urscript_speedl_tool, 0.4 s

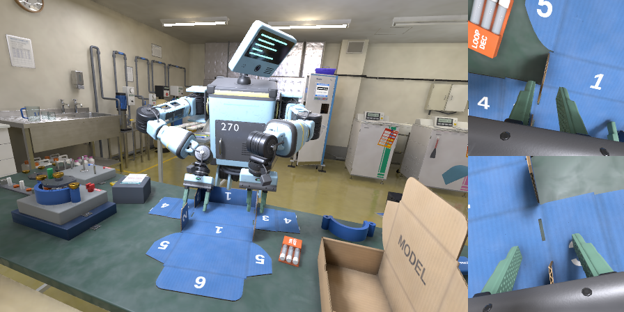R -126 430 780, -9 87 -49, -99 -3 13, 70. L 89 345 640, 0 100 3, -99 0 13, 30. Base. Camera 449, 2 27 96, 100 -6 0

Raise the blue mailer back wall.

speedl(in_tool([0.000, 0.000, 0.000, 0.00, 0.00, 0.00]), a=5) # right
rq_move(92) # right
speedl(in_tool([0.012, 0.000, 0.003, 0.01, 0.02, 0.00]), a=5) # left
rq_move(185) # left
set_base([0.000, 0.000, 0.000])
